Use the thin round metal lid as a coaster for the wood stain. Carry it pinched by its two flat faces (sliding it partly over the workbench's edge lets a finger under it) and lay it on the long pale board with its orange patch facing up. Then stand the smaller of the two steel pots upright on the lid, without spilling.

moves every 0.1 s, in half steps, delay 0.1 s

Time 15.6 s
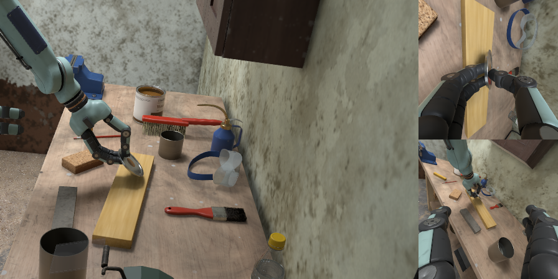C525 R408622490568531567573459445153t500408677i515590678m485590678e294541444 L466673572567574509573433511000t500511676i515490678m485490677e362554553

L479532497e500524458
L477532497e500526456
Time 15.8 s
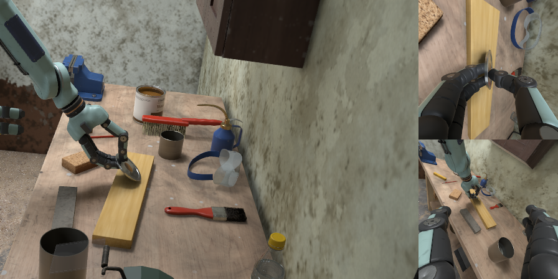C525 R408622490568531567573459445153t500408677i515590678m485590678e294540444 L465676572567574509573433511000t500511676i515490678m485490677e363557549

L482532498e502530455
L488530498e505528463
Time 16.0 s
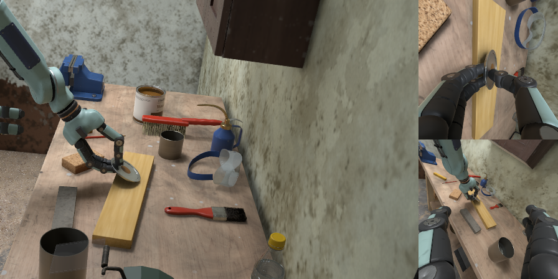C525 R408622490568531567573459445153t500408677i515590678m485590678e294541444 L462680571567574509573433511000t500511675i515490678m485490678e363560544

L490524499e504522473
L494512499500500502500i500511495m500511496e502510486
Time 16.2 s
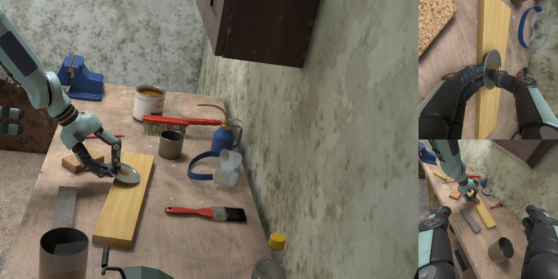C525 R408622489568531567573459445153t500408677i515590678m485590678e294541444 L461683571567574509573433511000t500511675i515489679m485489678e363563539

L498504500e502502498
Le501498504
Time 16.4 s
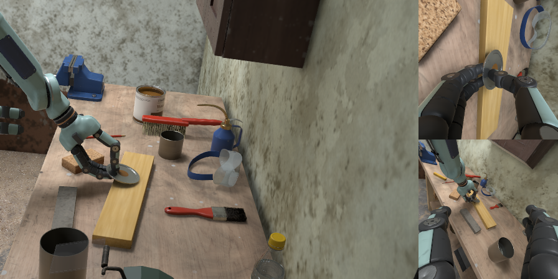C525 R408622490568531567573459445153t500408677i515590678m485590678e294541444 L461683571567574509573433510000t500510675i515488679m485488679e363564537

hold
Lt500491496i500509496m500509496
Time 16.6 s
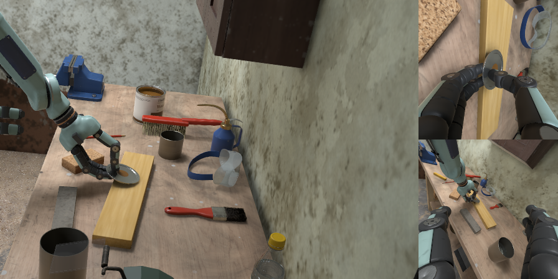C525 R408622490568531567573459445153t500408677i515590678m485590678e294541444 L461684571566574509573433510000t500510675i515488679m485488679e363565537

Lt500497499i500503499m500503499
Lt500501500i500499500m500499500
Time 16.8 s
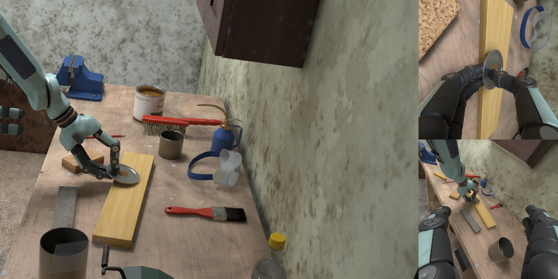C525 R408622490568531567573459445153t500408677i515590678m485590678e294541444 L461684571566574509573433510000t500511675i515488679m485488679e363564537

hold
Lt500501500
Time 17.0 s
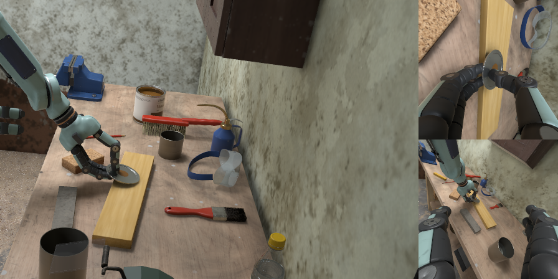C525 R408622490568531567573459445153t500408677i515590678m485590678e294541444 L460684571566574509574433510003t500512675i515486679m485486679e363564537

Lt500501500i500500499m500500499
Lt500503500i500498499m500497499
Lt500509500i500492499m500492499
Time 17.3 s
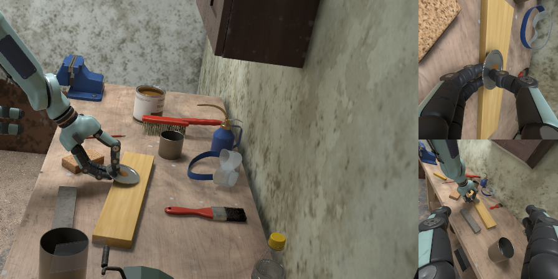C525 R408622490568531567573459445153t500408677i515590678m485590678e294541444 L460684571566574509574433510004t500513675i515486679m485486679e363564538

Lt500514501i500489499m500489499
Li500491500m500492500
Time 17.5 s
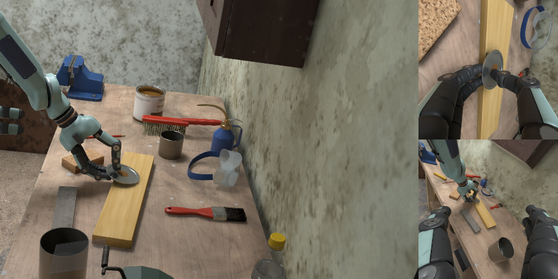C525 R408622490568531567573459445153t500408677i515590678m485590678e294541444 L461684571566574509574433510014t500518675i515482678m485481678e363564538

Lt500505501i500496500m500496500
hold
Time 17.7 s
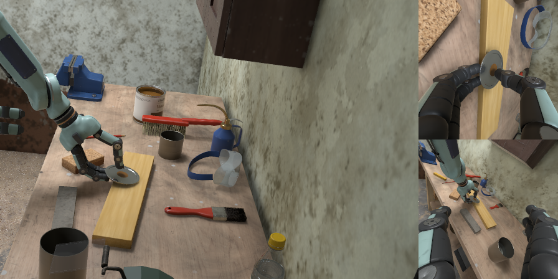C525 R408622490568531567573459445153t500408677i515590678m485590678e294541444 L461684571566574509574433510027t500526676i515476678m485476678e363564538

hold
L500508500
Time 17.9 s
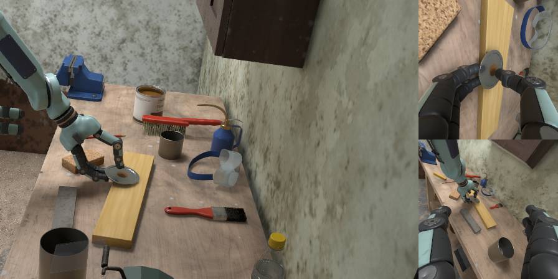C525 R408622490568531567573459445153t500408677i515590678m485590678e294541444 L461684571566574509574433510028t500526676i515476678m485476678e363564538

L498516498
L496522499e506526473
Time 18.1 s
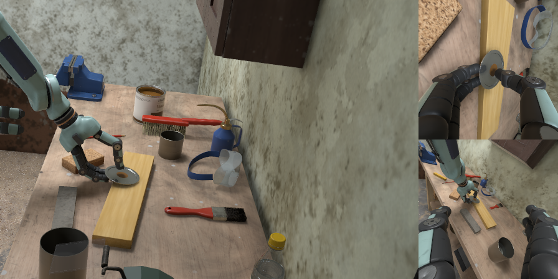C525 R408622490568531567573459445153t500408677i515590678m485590678e294541444 L460685571566574509574433510027t500526676i515476678m485476678e364565537

L496520499e504528469
L490514499e499518476
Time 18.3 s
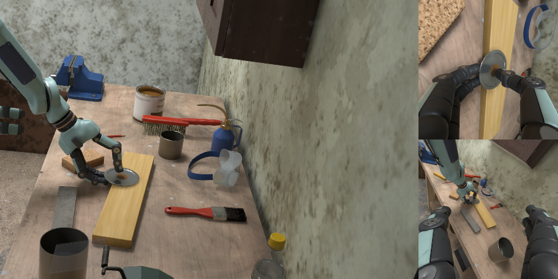C525 R408622490568531567573459445153t500408677i515590678m485590678e294541444 L460687571566574509574433510027t500525676i515476678m485476678e364567535

L484506498e492508485
L479500497
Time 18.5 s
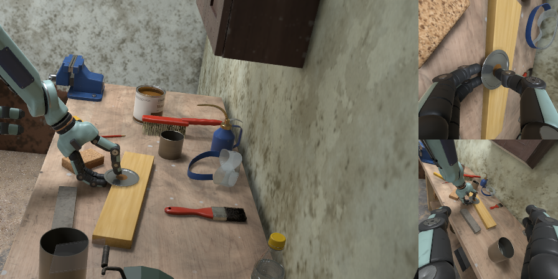C525 R408622490568531567573459445153t500408677i515590678m485590678e294541444 L459688571566574509574433510027t500525676i515476678m485476678e364570532

L479496497
L486488498e480496489
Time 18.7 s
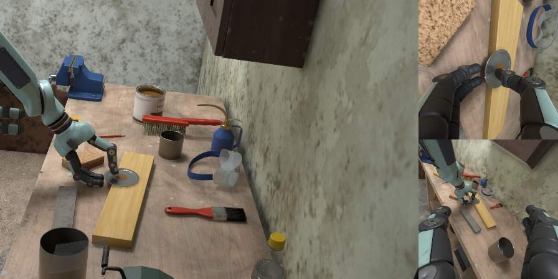C525 R408622490568531567573459445153t500408677i515590678m485590678e294541444 L457688570566574509574433510027t500525676i515476678m485476678e363570531

L492482501e483492494
L502482500
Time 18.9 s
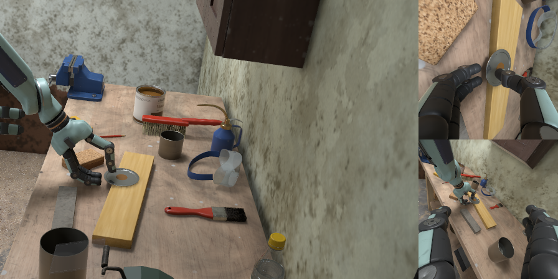C525 R408622490568531567573459445153t500408677i515590678m485590678e294541444 L455687570566574509574433510027t500525676i515476678m485476678e361569530

L510486503
L523492505
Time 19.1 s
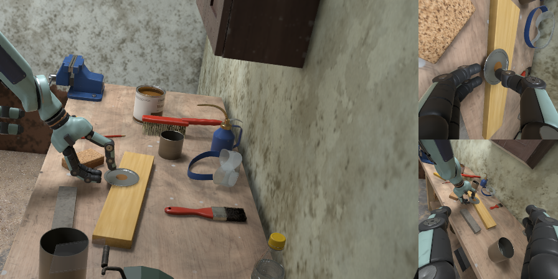C525 R408622490568531567573459445153t500408677i515590678m485590678e294540444 L456685570566574509574433510027t500525676i515476678m485476678e360568530

L531498504
L531500504
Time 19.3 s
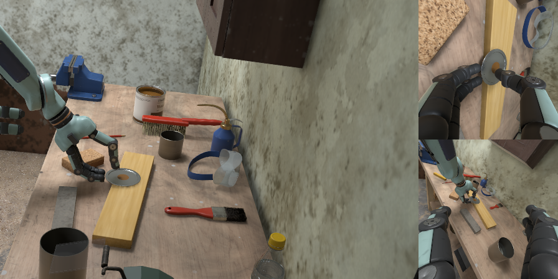C525 R408622490568531567573459445153t500408677i515590678m485590678e294540444 L458684571566574509574433511027t500525676i515476678m485476678e361567532

L525500505
L514498502
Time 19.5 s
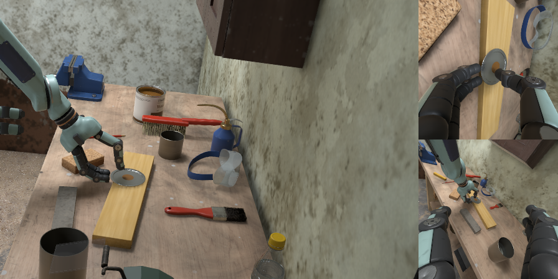C525 R408622490568531567573459445153t500408677i515590678m485590678e294540444 L462684571566575510574433510027t500525676i515476678m485476678e363567534

hold
L500500500
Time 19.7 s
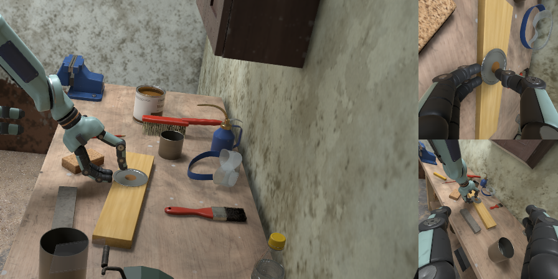C525 R408622490568531567573459445153t500408677i515590678m485590678e294540444 L463684571566575509574433510027t500525676i515476678m485476678e364567535

hold
L498498500t500502500i500498500m500498500
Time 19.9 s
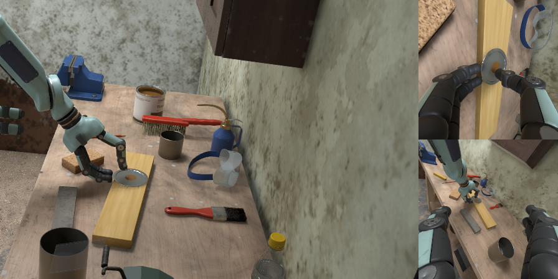C525 R408622490568531567573459445153t500408677i515590678m485590678e294540444 L463684571566574509574433510027t500525676i515476678m485476678e364567535

L494492501502502500500t500506500i500495500m500495500
L488484500504506501500t500509500i500491500m500492500
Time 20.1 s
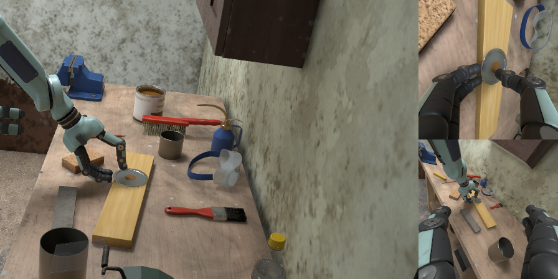C525 R408622490568531567573459445153t500408677i515590678m485590678e294540444 L463684571566574509574433510029t500526676i515475678m485475678e364567535

L480472503507514505500t500510500i500489500m500490500
L477464509509520509500t500511500i500489500m500489500
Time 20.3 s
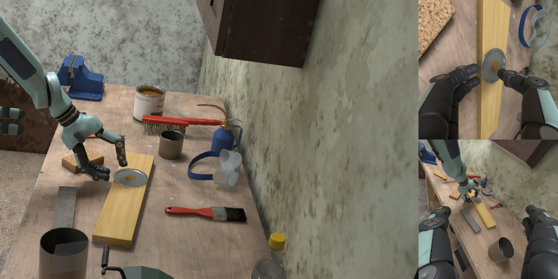C525 R408622489568531567573459445153t500408677i515590678m485590678e294540444 L461682571566575509575434507040t500532676i515469678m485470678e363566535

L483466523512526511500t500511500i500489500m500488500
L494472533512530511500t500511500i500489500m500488500
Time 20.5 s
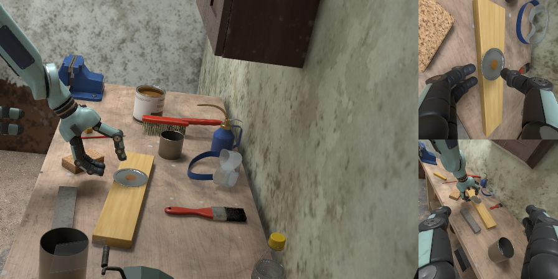C525 R408622490568531567573459445153t500408677i515590678m485590678e294540444 L458678573564577506577436498054t500539676i515463678m485463678e361560541

L506482542512534511500t500511500i500488500m500488500
L514488546512534511500t500511500i500488500m500488500
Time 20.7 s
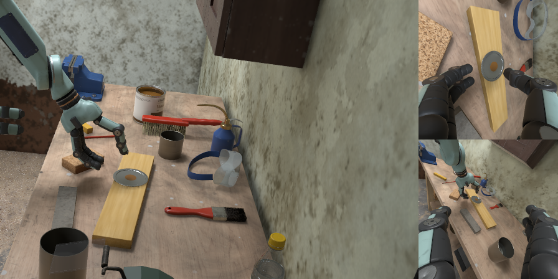C525 R408622489568531567573459445153t500408677i515590678m485590678e294540444 L458675576562579503578439486068t500546677i515456678m485456678e361555550

L516492546509528509500t500512500i500488500m500489500
L513494539507524507500t500508500m500492500
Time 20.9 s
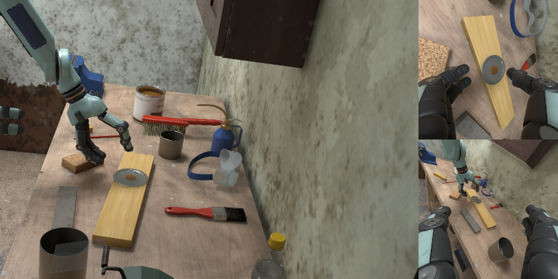C525 R408622490568531567573459445153t500408677i515590678m485590678e294540444 L460675581559581499578443473082t500553677i515449678m485448678e363551563

L513494535507522505500e510490618
L515492532508520503500e507496596
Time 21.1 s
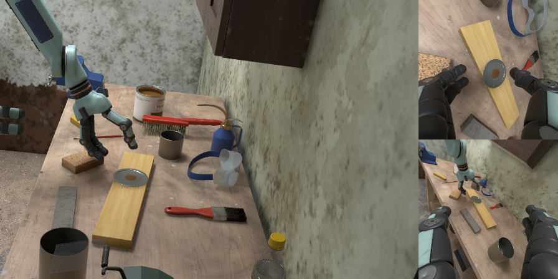C525 R408622490568531567573459445153t500408677i515590678m485590678e294540444 L461674585556582496577446465092t500558677i515443678m485444678e365549576

L514494528508516501500e506500558
L511496525506516499500e506502517
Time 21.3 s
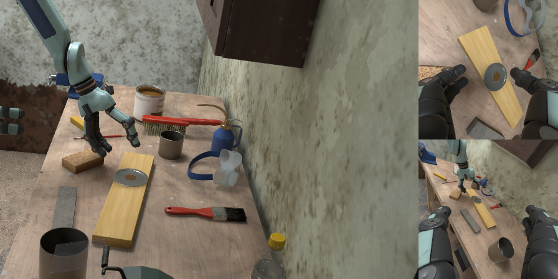C525 R408622490568531567573459445153t500408677i515590678m485590678e294541444 L463673589556583495574448458093t500559677i515443678m485443678e366548587

L509498523506516501500e506504497
L512496531510520501500e506506503
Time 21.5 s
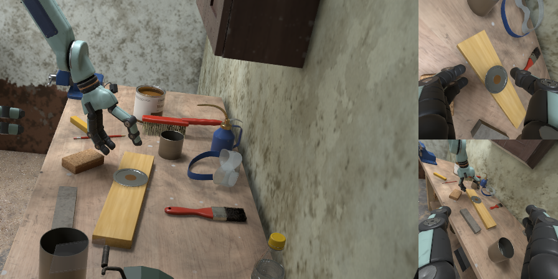C525 R408622490568531567573459445153t500408677i515590678m485590678e294540444 L464673591555583494572448453094t500559677i515443678m485443678e367548589

L516494546516526498500e508506517
L520494556520528495500e508506531
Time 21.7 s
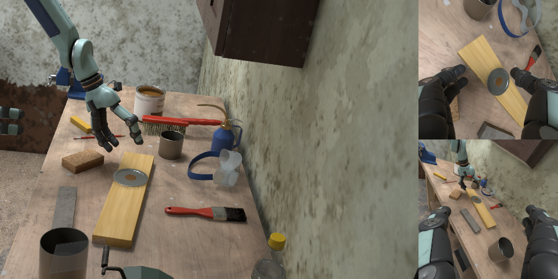C525 R408622489568531567573459445153t500408677i515590678m485590678e294541444 L466672595555583493568451445094t500559677i515443678m485443678e368549589

L522494556523528493500e506504546
L521494550523524493500e503504554
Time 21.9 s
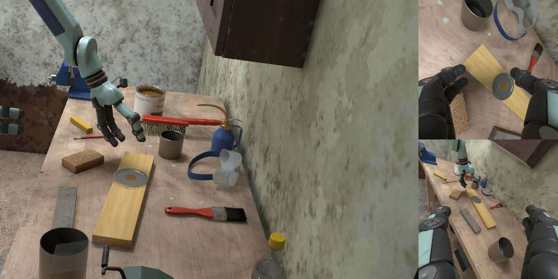C525 R408622490568531567573459445153t500408677i515590678m485590678e294541444 L468672601556583494560454434094t500559677i515443678m485443678e369550592

L518494544521520491500e498504559
L515494538521516491500e493506566
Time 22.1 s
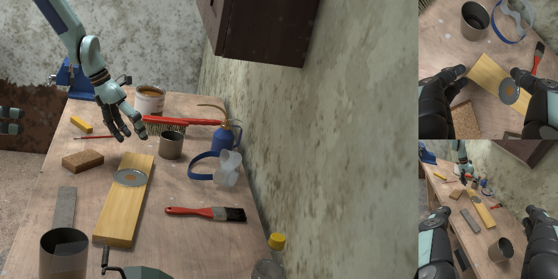C525 R408622490568531567573459445153t500408677i515590678m485590678e294540444 L470671606558581496553459426094t500559677i515443678m485443678e369550598

L510498531519512493500e492508572
L510496527515510494500
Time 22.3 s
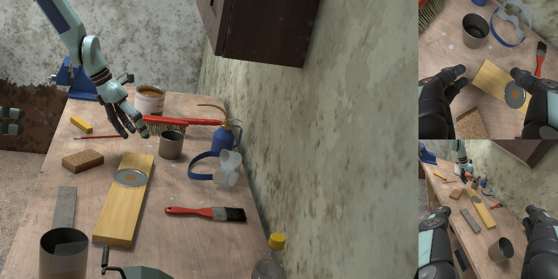C525 R408622490568531567573459445153t500408677i515590678m485590678e294541444 L472671610560580499547463420094t500559677i515443678m485443678e369551604

L507494523513510494500
L509494523515508494500
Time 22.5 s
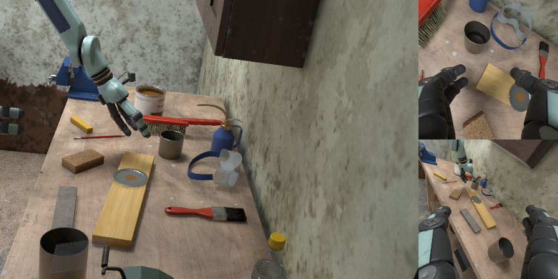C525 R408622490568531567573459445153t500408677i515590678m485590678e294540444 L473671613562579501543467416094t500559677i515443678m485443678e368552611

L512496529519510491500
L517498536525514489500
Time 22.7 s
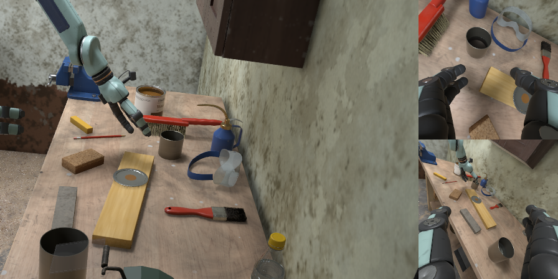C525 R408622490568531567573459445153t500408677i515590678m485590678e294540444 L474670615564577504540471413094t500559677i515443678m485443678e368552616

L522502541529516488500
L527506537531516488500
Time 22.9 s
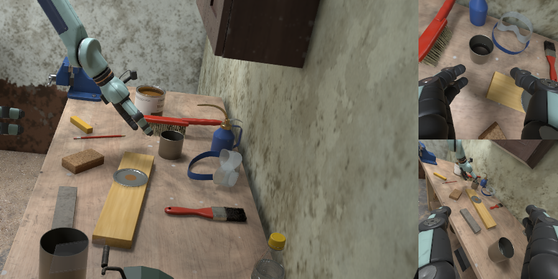C525 R408622490568531567573459445153t500408677i515590678m485590678e294540444 L476670620567574507534478408094t500559677i515443678m485443678e368554621

L530512528529514490500
L532518524525512493500
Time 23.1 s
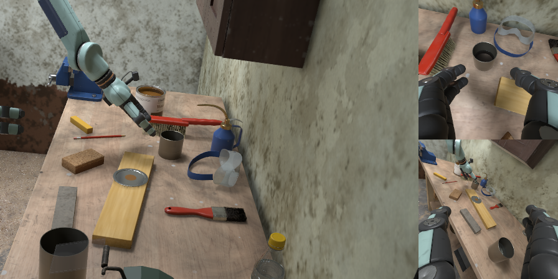C525 R408622490568531567573459445153t500408677i515590678m485590678e294540444 L479671624571570511527488405094t500559677i515443678m485443678e369557624

L526520517520510495500
L519514509514506496500
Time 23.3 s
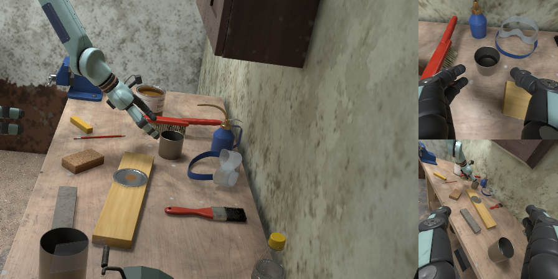C525 R408622490568531567573459445153t500408677i515590678m485590678e294540444 L483673626573567514523496403094t500559677i515443678m485443678e372560626

L511508505508504497500
hold
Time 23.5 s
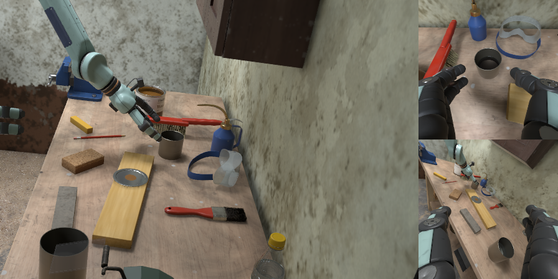C525 R408622490568531567573459445153t500408677i515590678m485590678e294540444 L484674627574565516521500402094t500559677i515443678m485443678e375562626

hold
hold
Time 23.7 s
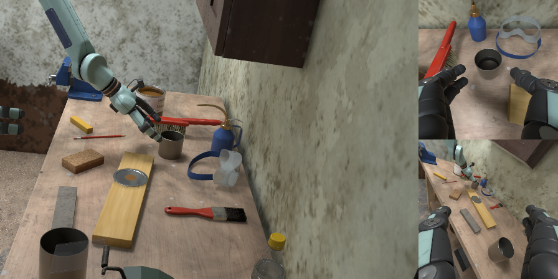C525 R408622490568531567573459445153t500408677i515590678m485590678e294540444 L485674627574565515520500402094t500559677i515443678m485443678e375562626

L500500500
L506506501
L517514504
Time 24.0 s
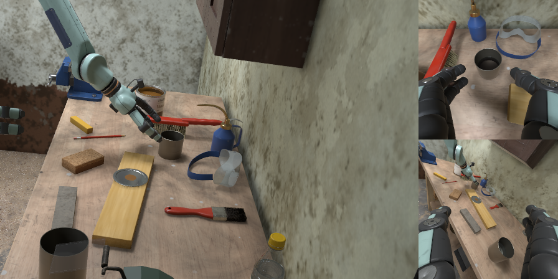C525 R408622490568531567573459445153t500408677i515590678m485590678e294540444 L485674627574565515520500402094t500559677i515443678m485443678e375562626

L531528506
L542538510
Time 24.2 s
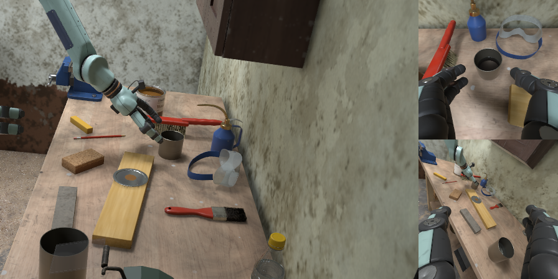C525 R408622490568531567573459445153t500408677i515590678m485590678e294540444 L486676627574565515520500402094t500559677i515443678m485443678e377564626

L544540510
L540534509
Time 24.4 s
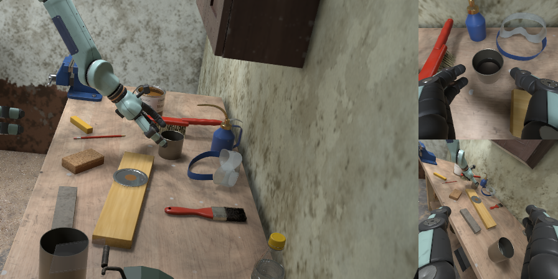C525 R408622490568531566573459445153t500408677i515590678m485590678e294540444 L491680628574565515520500402094t500559677i515443678m485443678e381568626

L529526506
L521518505
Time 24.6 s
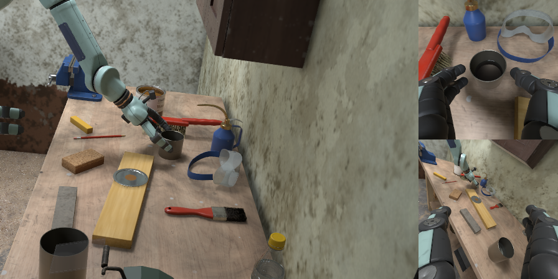C525 R408622490568531566573459445153t500408677i515590678m485590678e294540444 L495684629574565515520500402094t500559677i515443678m485443678e385572626

L510508503
hold
